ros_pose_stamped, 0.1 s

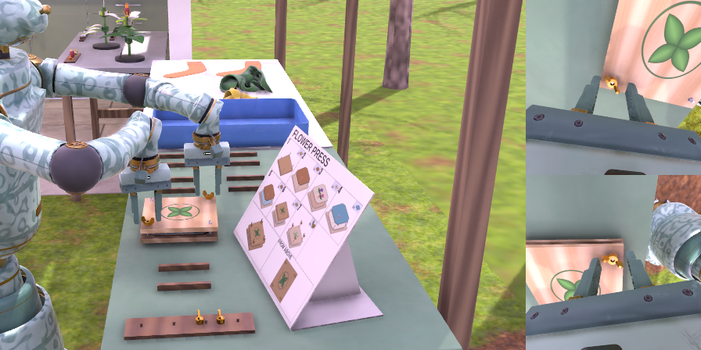R 443 -168 65, 0 0 -100, -98 -21 0, 40. L 586 -22 68, 0 0 -100, -100 -4 0, 40. Base. Camera 562 -1607 735, 10 93 -37, 100 -10 2
right_pose: {position: {x: 0.4431, y: -0.1677, z: 0.0651}, orientation: {x: -0.778, y: 0.628, z: -0.001, w: 0.002}}
right_gripper: {position: 0.0398}
left_pose: {position: {x: 0.5864, y: -0.0224, z: 0.0679}, orientation: {x: -0.720, y: 0.694, z: -0.003, w: 0.000}}
left_gripper: {position: 0.0398}
base: {forward: 0.0000, left: 0.0000, turn_left: 0.000}

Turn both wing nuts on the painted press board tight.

right_pose: {position: {x: 0.4436, y: -0.1678, z: 0.0645}, orientation: {x: -0.914, y: 0.405, z: -0.005, w: 0.002}}
left_pose: {position: {x: 0.5869, y: -0.0225, z: 0.0682}, orientation: {x: -0.875, y: 0.484, z: -0.003, w: 0.001}}
